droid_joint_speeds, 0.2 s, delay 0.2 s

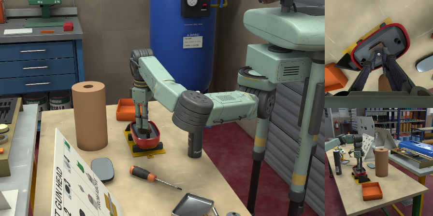R joints -39 100 75 121 73 97 128, 591 -155 95, 0 0 -100, 54 84 0, 16. Torso joints 620. Base. Camera 829 1077 690, -22 -89 -39, -97 24 1

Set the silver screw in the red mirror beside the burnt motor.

[0.01, -0.05, -0.02, 0.00, 0.02, 0.04, 0.41, 0.95, 0.000, 0.000, 0.000, 0.00]
